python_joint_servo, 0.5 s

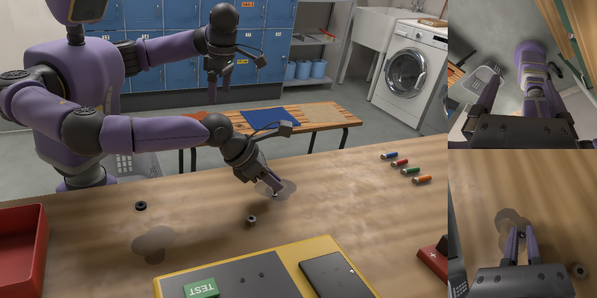R joints 101 19 -94 62 -100 43 19, 586 -18 36, 63 37 -68, 50 -86 0, 12. L joints 111 40 -71 95 -76 116 -120, 372 142 130, 0 0 -100, 0 -100 0, 68. Torso joints 273. Camera 699 -567 452, -33 78 -53, 90 43 6
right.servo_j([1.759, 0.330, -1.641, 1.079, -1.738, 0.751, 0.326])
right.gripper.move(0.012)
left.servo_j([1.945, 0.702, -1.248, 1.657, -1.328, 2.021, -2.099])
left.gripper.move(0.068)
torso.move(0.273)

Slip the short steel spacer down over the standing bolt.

right.servo_j([1.740, 0.328, -1.646, 1.072, -1.749, 0.733, 0.326])
right.gripper.move(0.000)
